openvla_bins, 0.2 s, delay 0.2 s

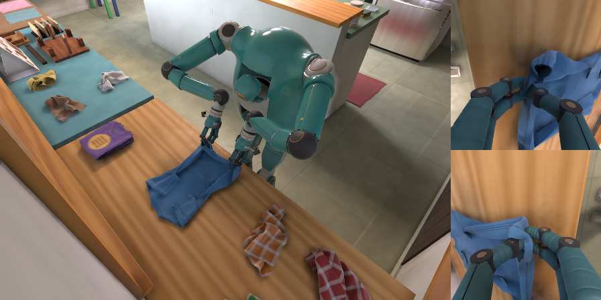R -92 -36 1292, -31 85 43, 64 -15 75, 0, tips 0 -4 142, 12 6 144, -12 6 144. L 40 67 1201, -35 82 45, -64 14 -75, 0, tips 0 6 142, 12 -7 145, -12 -6 144. Base. Camera 1761, 0 -67 -74

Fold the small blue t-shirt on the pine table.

129 127 130 132 131 125 0 128 124 131 128 132 130 128 132 130 130 128 129 133 132 124 0 128 131 131 128 125 130 128 124 130 128 128 128
